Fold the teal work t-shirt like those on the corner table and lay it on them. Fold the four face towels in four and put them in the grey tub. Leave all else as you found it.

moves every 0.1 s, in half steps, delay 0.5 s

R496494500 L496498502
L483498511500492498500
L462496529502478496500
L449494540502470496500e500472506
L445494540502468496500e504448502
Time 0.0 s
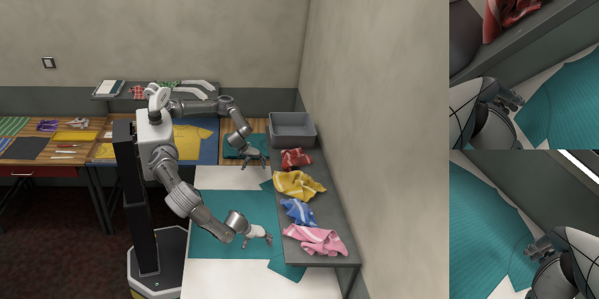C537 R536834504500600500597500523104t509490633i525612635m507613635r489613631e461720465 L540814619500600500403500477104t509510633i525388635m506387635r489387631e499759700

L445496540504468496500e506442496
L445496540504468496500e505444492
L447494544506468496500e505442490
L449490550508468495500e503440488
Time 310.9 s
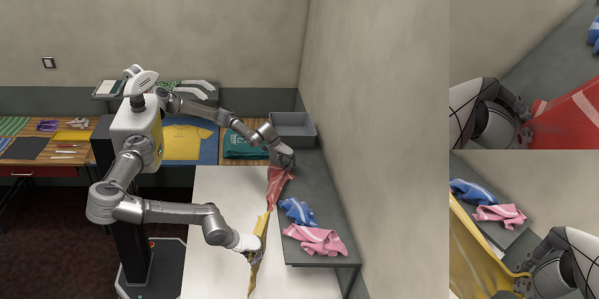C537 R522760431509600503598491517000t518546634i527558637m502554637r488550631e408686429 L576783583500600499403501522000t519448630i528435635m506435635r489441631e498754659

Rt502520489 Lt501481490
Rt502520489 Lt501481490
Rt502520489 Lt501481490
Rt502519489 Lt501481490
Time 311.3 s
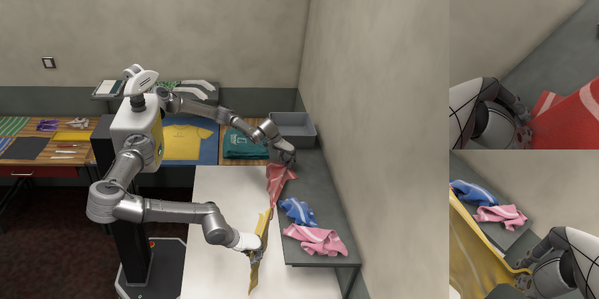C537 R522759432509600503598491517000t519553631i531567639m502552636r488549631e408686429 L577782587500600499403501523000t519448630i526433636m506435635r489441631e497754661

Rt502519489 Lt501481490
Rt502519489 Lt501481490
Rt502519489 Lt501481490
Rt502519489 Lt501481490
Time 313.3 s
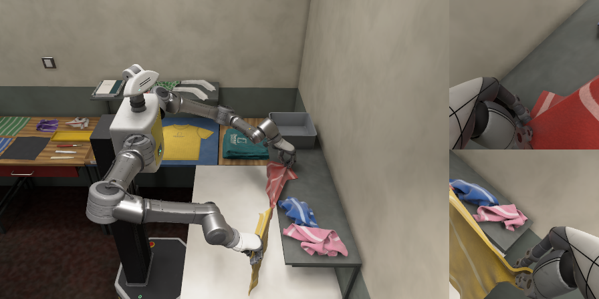C537 R523759433509600503598491517000t519555631i531569639m502552635r489549631e409686429 L577782587500600499403501523000t519448630i525433636m507435635r489441631e497754661

R516510585t502520490e555494508 L496496502500500500500t501481490r500501500
R511506567t502520490 Lt501481490
R504500534t502520490 Lt501481490
Rt502520489 Lt501481490
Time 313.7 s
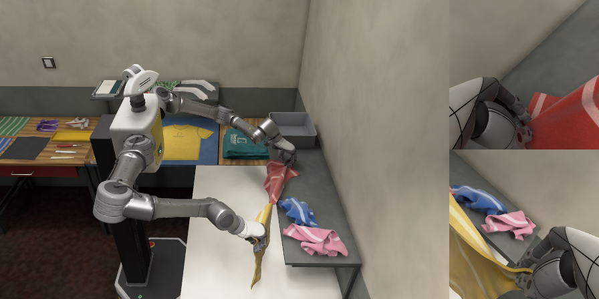C537 R527761448508600501598492517000t519554630i529565639m503550635r489549631e415685429 L578783589500600500402500522000t519448630i525433636m507435635r489441631e497754662

Rt502520489 Lt501481490
Rt502520489 Lt501481490
Rt502520489 Lt501481490
Rt502520490 Lt501481490
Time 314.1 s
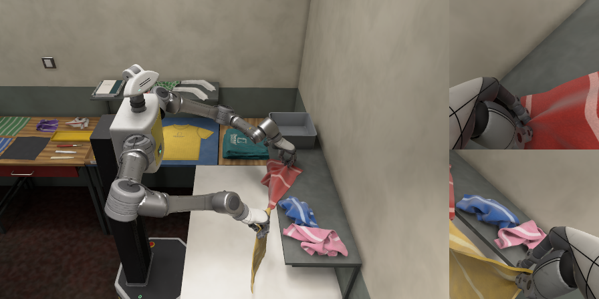C537 R531763464508600501598492516000t519554630i528565638m503550635r489549631e423685430 L578783590500600500402500522000t519448630i525433636m507435635r489441631e497754662

Rt502520490 Lt501481490
Rt502520489 Lt501481490
Rt502520489 Lt501481490
Rt502520489 Lt501481490
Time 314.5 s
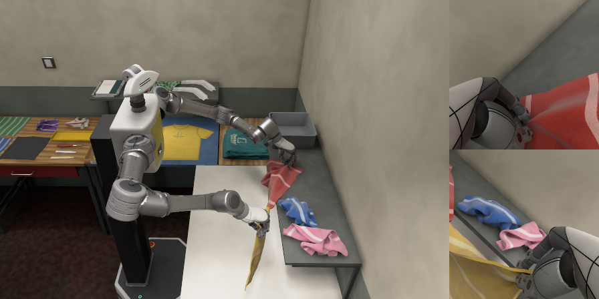C537 R531763465509600501598491517000t519554630i528565638m503550635r489549631e424685430 L578783589500600500402500522000t519448630i525433636m507435635r489442631e497754662

Rt502520489 Lt501481490
Rt502520489 Lt501481490
Rt502520489 Lt501481490
Rt502520489 Lt501481490
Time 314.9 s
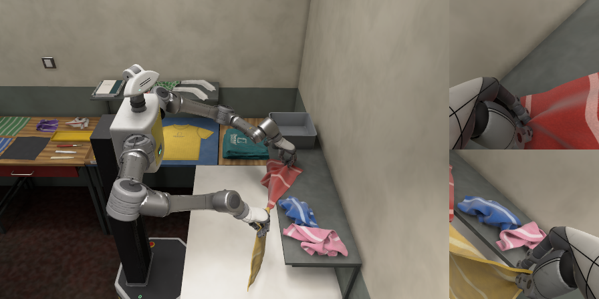C537 R532763465508600501598491517000t519554631i528565638m503550635r489549631e424685430 L578783590500600500402500522000t519448630i525433636m507435635r489442631e497754662

Rt502520489 Lt501481490
R496496502t502520489 Lt501481490
Rt502520489 Lt501481490
Rt502520489 Lt501481490
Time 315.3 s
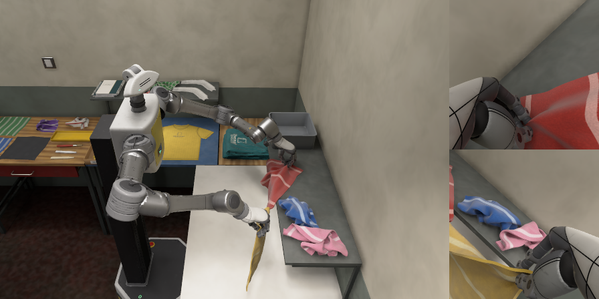C537 R532763465508600501598491517000t519554631i528565638m503550635r489549631e424685430 L578783590500600500402500522000t519448630i525433636m507435635r489442631e497754662

Rt502520489 Lt501481490
Rt502520489 Lt501481490
Rt502520489 Lt501481490
Rt502520489 Lt501481490
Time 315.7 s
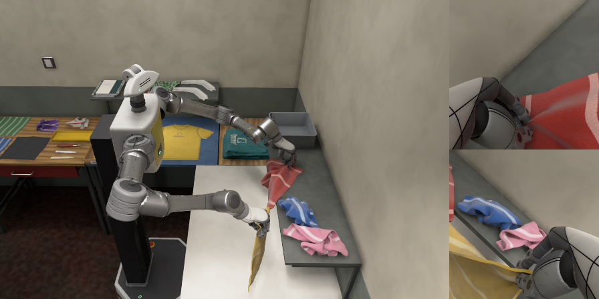C537 R531763465508600501598491517000t519554630i528565638m503550635r489549631e424685430 L578783590500600500402500522000t519448630i525433636m507435635r489442631e497754662

Rt502520489 Lt501481490
Rt502520489 Lt501481490
Rt502520489 Lt501481490
Rt502520489 Lt501481490
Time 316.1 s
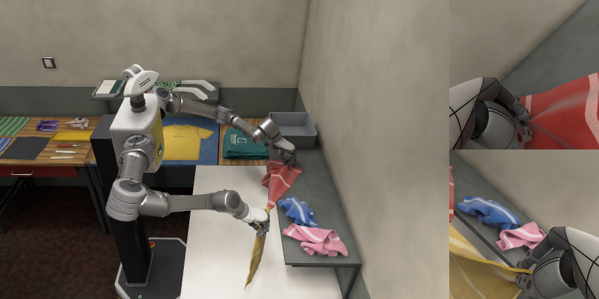C537 R531763465508600501598491517000t519554630i528565638m503550635r489549631e424685430 L578783590500600500402500522000t519448630i525433636m507435635r489442631e497754662

R498494506t502520489 L496494504t501481490
R499470518t502520489 L486466507t501481490
R502446532t502520489 L475434512t501481490
R503438542t502520489 L469418514t501481490m499509496e511462517
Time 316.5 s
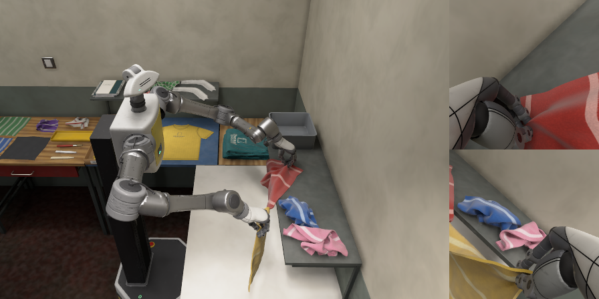C537 R531763465508600501598491517000t519554630i528565638m503550635r489549631e424685430 L578783590500600500402500522000t519448630i525433636m507435635r489442631e497754662

R504440550500498500500t502520489 L465420519t501481490
R502448556500496500500t502520489 L454442533t501481490
R502456562500494500500t502520490 L443466548t501481490
R503458564500494500500t502520490 L436478555t501481490
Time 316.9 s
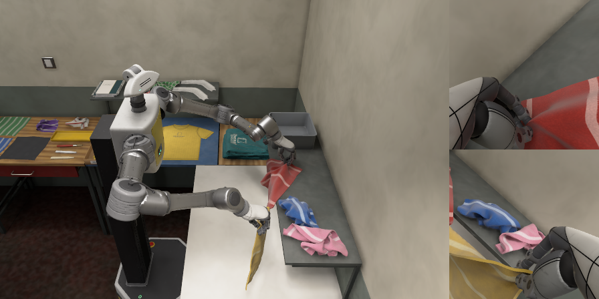C537 R532759467509600501598491517000t519554630i528565638m503550635r489549631e424684430 L577778590501600500402500522000t519448630i525433636m507435635r489442631e497753663

R503458566500494500500t502520489e537476515 L434478557t501481490
R503458564500494500500t502520489 L432478557t501481490
R503458564500494500500t502520489 L432478557t501481490
R501460564500494500500t502520489 L434478557t501481490
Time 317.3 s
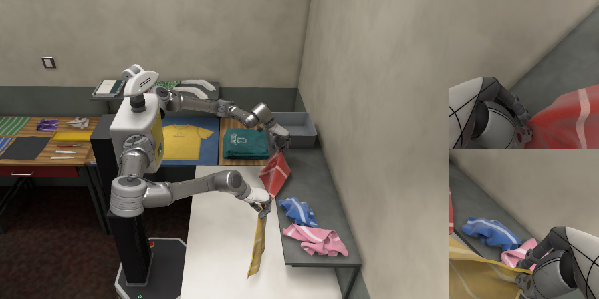C537 R533748477509600501598491518000t519554630i528565638m503550635r489549631e426682431 L568764596501600500402501521000t519448630i525433636m506435635r489442631e498747669

R501462566500494500500t502520489 L436478557t501481490
R501468568500494500500t502520489 L446484564t501481490
R501472570500494500500t502520489e544474529 L457490571t501481490
R501472572500494500500t502520489e544472531 L468494579t501481490
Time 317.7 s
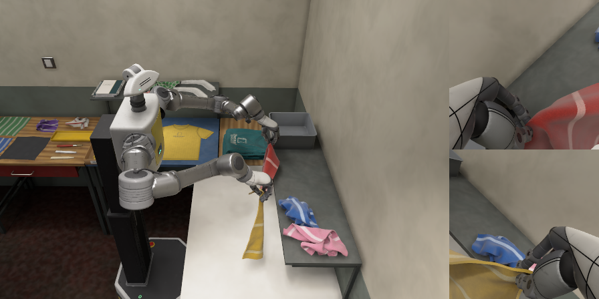C537 R535739491508600502597491523000t519554631i528565638m503550634r489549631e432678433 L555760607501600500402501521000t519448630i525433636m506435635r489442631e491748682

R499472572500496500500t502520490e544474531 L476496586t501481490
R499474572500496500500t502520490e546476533 L480498588t501481490
R499474572500494500500t502520489e545476535 L480500586t501481490
R499474570500494500500t502520489e545476537 L480498584t501481490
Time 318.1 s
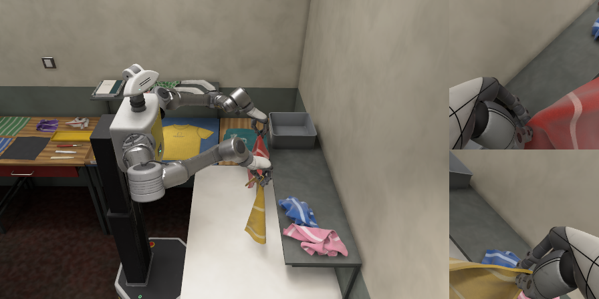C537 R536732505508600502596491527000t519554631i528565638m503549634r489549631e439674437 L543756620501600500402501521000t519448630i525433636m506435635r489442631e483748695

R499474564502494498500t502520489e539476535 L481498578t501481490
R499484538t502520489e526486524 L487498549t501481490
Rt502520489 Lt501481490
R498500496500500500500t502520489 Lt501481490
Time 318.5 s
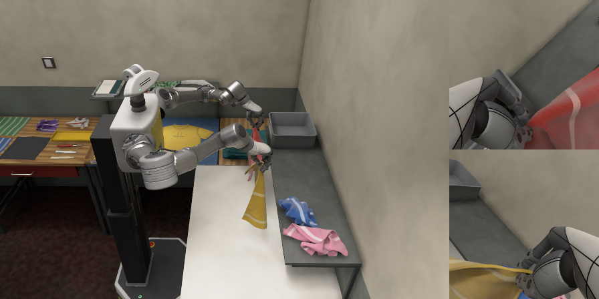C537 R536727521508600502595492531000t519554631i528565638m503549634r489549631e448668443 L539756638501600500402501522000t519448630i525433636m506435635r489442631e471746708

Rt502520489 Lt501481490
R498498496t502520489 Lt501481490
Rt502520489 Lt501481490
Rt502520489 L494498500t501481490
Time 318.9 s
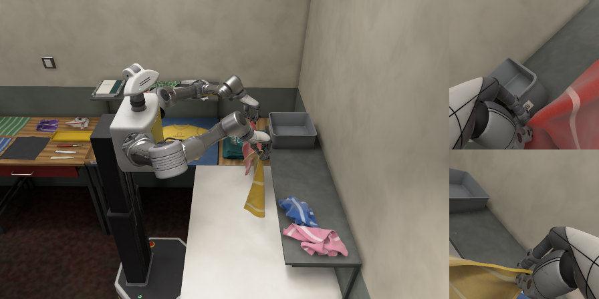C537 R537723532508600503594491534000t519554631i528565638m503549634r489549631e455663450 L536756652500600500402501522000t519448630i525433636m506435635r489442631e458743718

Rt502520490 Lt501481490
Rt502520490 Lt501481490
Rt502520489 Lt501481490
Rt502520489 Lt501481490
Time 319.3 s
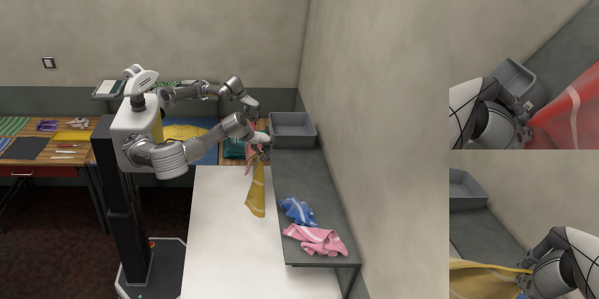C537 R537723531508600503594491534000t519554631i528565638m503549634r489549631e455663450 L536756651500600500402500522000t519448630i525433636m506435635r489442631e458743718

Rt502520489 Lt501481490
Rt502520489 Lt501481490
Rt502520489 Lt501481490
Rt502520489 Lt501481490
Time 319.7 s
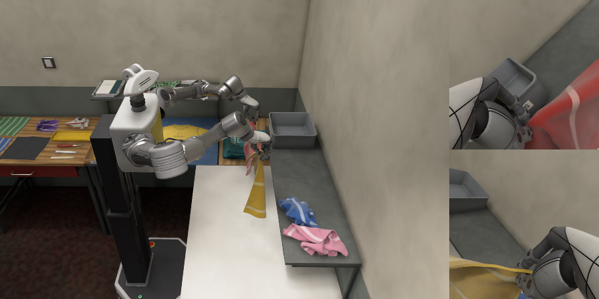C537 R537723532508600503594491534000t519554631i528565638m503549634r489549631e455663450 L536756651500600500402500522000t519448630i525433636m506435635r489442631e458743718

Rt502520489 Lt501481490
Rt502520489 Lt501481490
Rt502520489 Lt501481490
Rt502520489 Lt501481490
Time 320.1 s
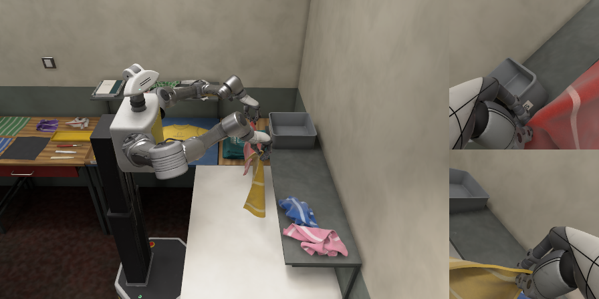C537 R537723531508600503594491534000t519554631i528565638m503549634r489549631e455663450 L536756651500600500402500522000t519448630i525433636m506435635r489442631e458743718

Rt502520489 Lt501481490
Rt502520489 Lt501481490
Rt502520489 Lt501481490
Rt502520489 Lt501481490
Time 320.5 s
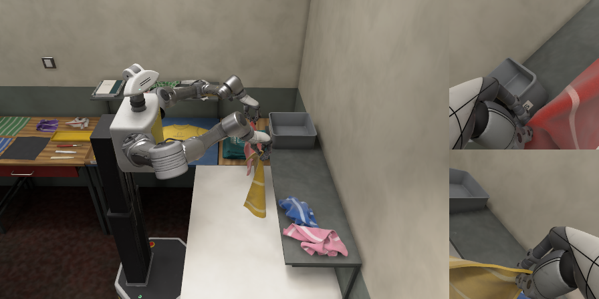C537 R537723531508600503594491534000t519554631i528565638m503549634r489549631e455663450 L536756651500600500402500522000t519448630i525433636m506435635r489442631e458743718

Rt502520489 Lt501481490
Rt502520489 Lt501481490
Rt502520489 Lt501481490
Rt502520489 Lt501481490
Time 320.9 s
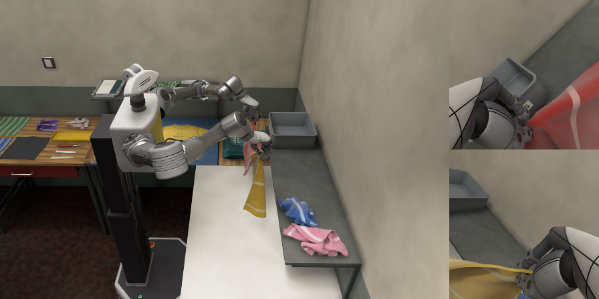C537 R537723531508600503594491534000t519554631i528565638m503549634r489549631e455663450 L536756651500600500402500522000t519448630i525433636m506435635r489442631e458743718

Rt502520489 Lt501481490
Rt502520489 Lt501481490
Rt502520489 Lt501481490
Rt502520489 Lt501481490
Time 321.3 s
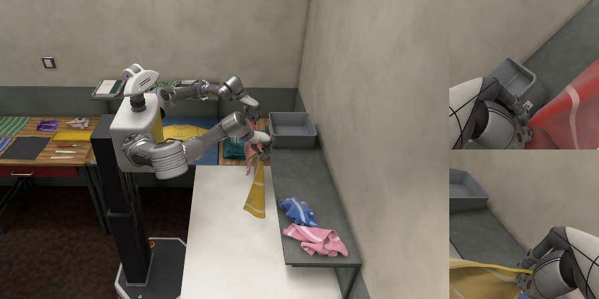C537 R537723531508600503594491534000t519554631i528565638m503549634r489549631e455663450 L536756651500600500402500522000t519448630i525433636m506435635r489442631e458743718

Rt502520489 Lt501481490
Rt502520489 Lt501481490
Rt502520489 Lt501481490
Rt502520489 Lt501481490
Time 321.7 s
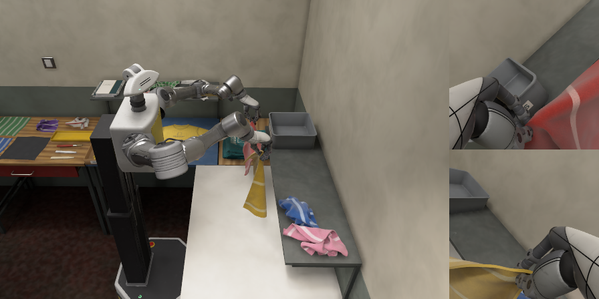C537 R537723531508600503594491534000t519554631i528565638m503549634r489549631e455663450 L536756651500600500402500522000t519448630i525433636m506435635r489442631e458743718

Rt502520489 Lt501481490
Rt502520489 Lt501481490
Rt502520489 Lt501481490
Rt502520489 Lt501481490
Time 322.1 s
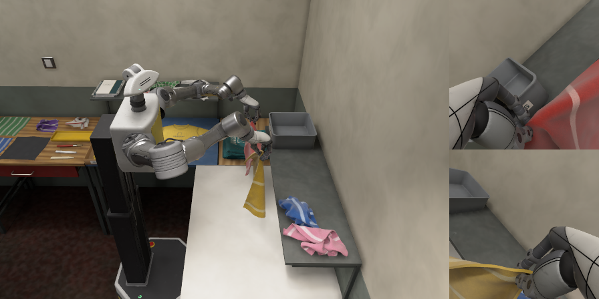C537 R537723531508600503594491534000t519554631i528565638m503549634r489549631e455663450 L536756651500600500402500522000t519448630i525433636m506435635r489442631e458743718

Rt502520489 Lt501481490
Rt502520489 Lt501481490
Rt502520489 Lt501481490
Rt502520489 Lt501481490
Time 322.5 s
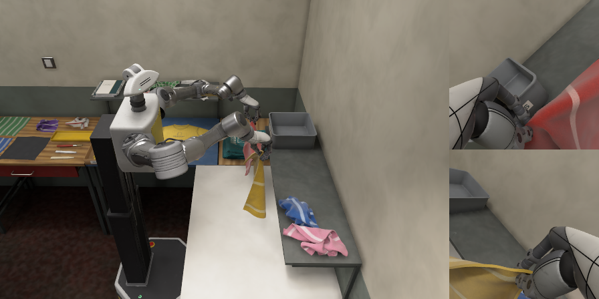C537 R537723531508600503594491534000t519554631i528565638m503549634r489549631e455663450 L536756651500600500402500522000t519448630i525433636m506435635r489442631e458743718

Rt502520489 Lt501481490
Rt502520489 Lt501481490
Rt502520489 Lt501481490
Rt502520489 Lt501481490
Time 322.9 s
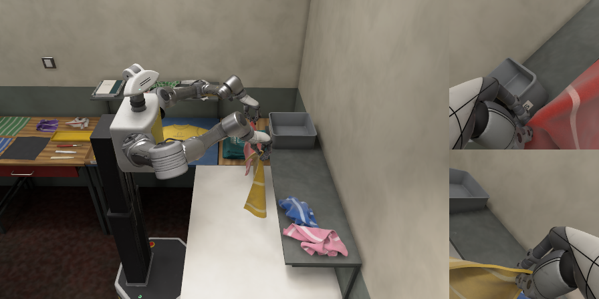C537 R537723531508600503594491534000t519554631i528565638m503549634r489549631e455663450 L536756651500600500402500522000t519448630i525433636m506435635r489442631e458743718

Rt502520489 Lt501481490
Rt502520489 Lt501481490
Rt502520489 Lt501481490
Rt502520489 Lt501481490
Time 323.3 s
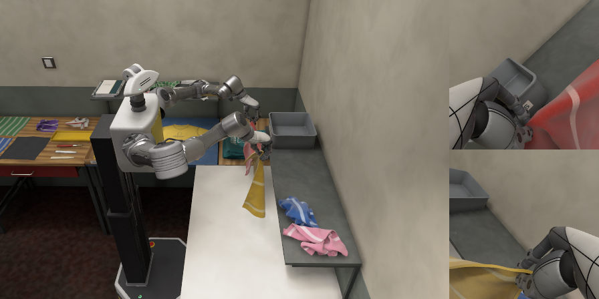C537 R537723531508600503594491534000t519554631i528565638m503549634r489549631e455663450 L536756651500600500402500522000t519448630i525433636m506435635r489442631e458743718

Rt502520489 Lt501481490 B494499500
Rt502520489 Lt501481490 B483498500
Rt502520489 Lt501481490 B470497500
Rt502520489 Lt501481490 B459495500
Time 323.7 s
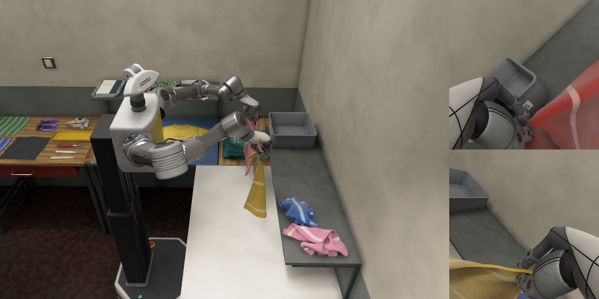C537 R537723531508600503594491534000t519554631i528565638m503549634r489549631e455663450 L536756651500600500402500522000t519448630i525433636m506435635r489442631e458743718

Rt502520489 Lt501481490 B449494501
Rt502520489 Lt501481490 B442493501
Rt502520489 Lt501481490 B438493500
Rt502520489 Lt501481490 B438493500
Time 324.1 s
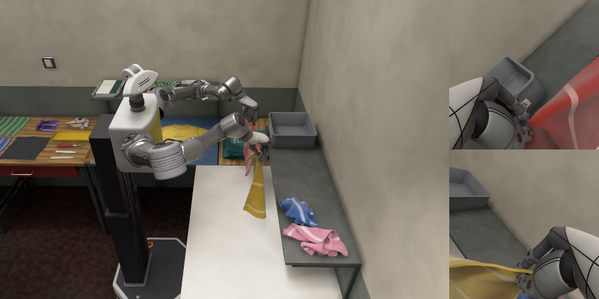C537 R534724531508600503594492534000t519554631i528565638m503549634r489549631e452663449 L533757651500600500402500522000t519448630i525433636m506435635r489442631e455743718

Rt502520489 Lt501481490 B439493501
Rt502520489 Lt501481490 B444493501
Rt502520489 Lt501481490 B451494500
Rt502520489 Lt501481490 B460496500
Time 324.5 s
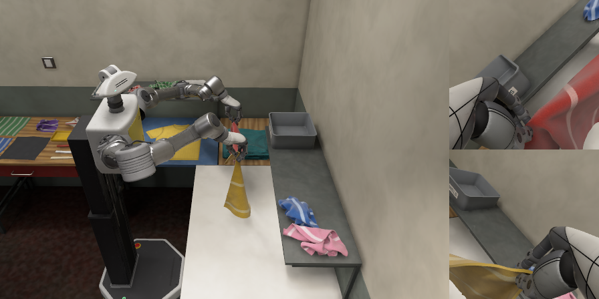C537 R509723529509600503594491534000t519554631i528565638m503549634r489549631e430663447 L507755649500600500402500521000t519448630i525433636m506435635r489442631e433743716

Rt502520489 Lt501481490 B471497500
Rt502520489 Lt501481490 B484498500
Rt502520489 Lt501481490
Rt502520489 Lt501481490
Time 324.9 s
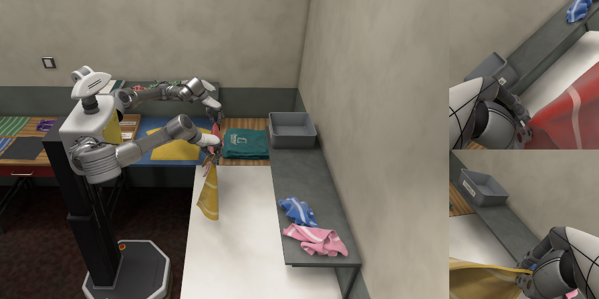C537 R484723526508600503594491534000t519554631i528565638m503549634r489549631e405663445 L482755646500600500402500521000t519448630i525433636m506435635r489442631e408743713

Rt502520489 Lt501481490
Rt502520489 Lt501481490
Rt502520489 Lt501481490
Rt502520489 Lt501481490
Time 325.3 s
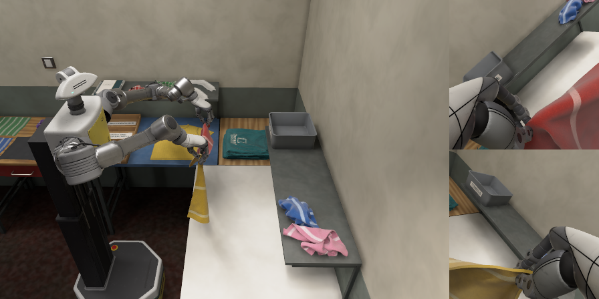C537 R473723525509600503594491534000t519554631i528565638m503549634r489549631e393663444 L471755645501600500402501521000t519448630i525433636m506435635r489442631e395744711

Rt502520489 Lt501481490
Rt502520489 Lt501481490
Rt502520489 Lt501481490
Rt502520489 Lt501481490
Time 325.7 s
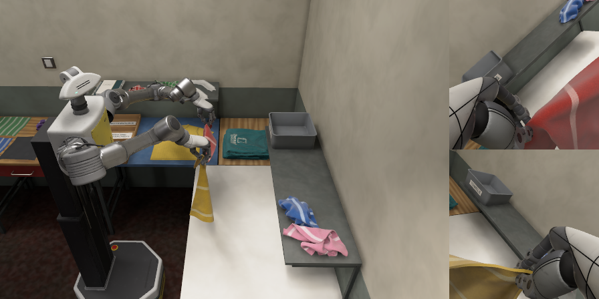C537 R475723525508600503594492534000t519554631i528565638m503549634r489549631e392663443 L473756645500600500402500521000t519448630i525433636m506435635r489442631e395743711

Rt502520489 Lt501481490
Rt502520489 Lt501481490
R494506498t502520489e504510502 L494506500t501481490e504510498
R498522500t502520489e504524504 L498522500t501481490e504526498
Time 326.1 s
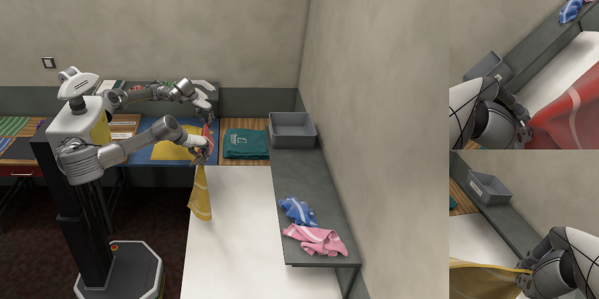C537 R474723525508600503594491534000t519554631i528565638m503549634r489549631e392663443 L472756645500600500402500521000t519448630i525433636m506435635r489442631e395743711

R500538500t502520489e504538504 L500538498t501481490e504540498
R500546500t502520489e506546502 L500548498t501481490e502548498
R498552498t502520489e506550500 L498552500t501481490e500550498
R496548498t502520489e506548500 L496546500t501481490e500550498
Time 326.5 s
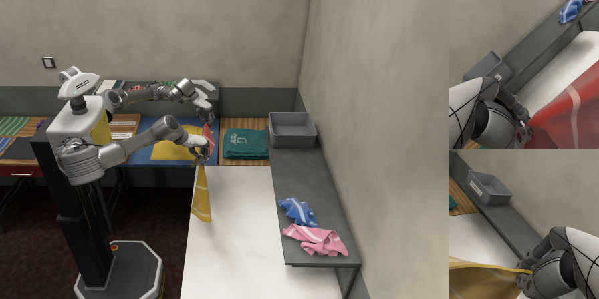C537 R474723525508600503594491534000t519554631i528565638m503549634r489549631e392663443 L472756645500600500402500521000t519448630i525433636m506435635r489442631e395743712

R494540498t502520489e504544502 L496538498t501481490e504544498
R496538498t502520489e504542502 L496538498t501481490e504542498
R498540500t502520489e504540504 L498540500t501481490e504542498
R498542500t502520489e504542504 L498542500t501481490e504544498
